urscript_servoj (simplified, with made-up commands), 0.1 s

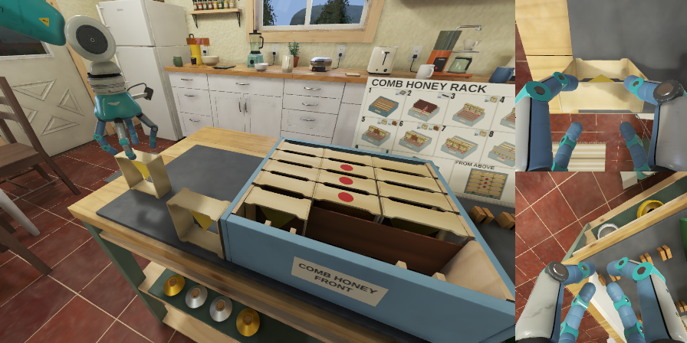R joints 53 100 -69 129 88 -69 21, 316 -424 213, 2 -2 -100, 92 38 1, 22, tips 0 -18 123, 18 0 123, 0 18 123, -18 0 123. L joints 47 90 -70 101 -90 64 -16, 378 505 144, -1 0 -100, 79 -62 -1, 68, tips 0 41 123, 41 0 123, 0 -41 123, -41 0 123. Torso joints 526. Base. Head 28 34. Camera 154 42 358, 73 39 -56, 48 -88 0
right: servoj([0.9284, 1.7481, -1.1971, 2.2555, 1.5298, -1.1970, 0.3738])
right: rq_move(210)
right: set_thumb([0.000, -0.018, 0.123])
right: set_index([0.018, 0.000, 0.123])
right: set_middle([0.000, 0.018, 0.123])
right: set_ring([-0.018, 0.000, 0.123])
left: servoj([0.8164, 1.5691, -1.2136, 1.7697, -1.5628, 1.1235, -0.2713])
left: rq_move(118)
left: set_thumb([0.000, 0.041, 0.123])
left: set_index([0.041, 0.000, 0.123])
left: set_middle([0.000, -0.041, 0.123])
left: set_ring([-0.041, 0.000, 0.123])
set_torso([0.526])
set_base([0.000, 0.000, 0.0000])
set_head([0.4964, 0.5993])

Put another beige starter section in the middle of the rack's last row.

right: set_index([0.019, 0.000, 0.123])
right: set_ring([-0.018, 0.000, 0.124])
left: servoj([0.8143, 1.5637, -1.2147, 1.7650, -1.5661, 1.1206, -0.2712])
left: rq_move(116)
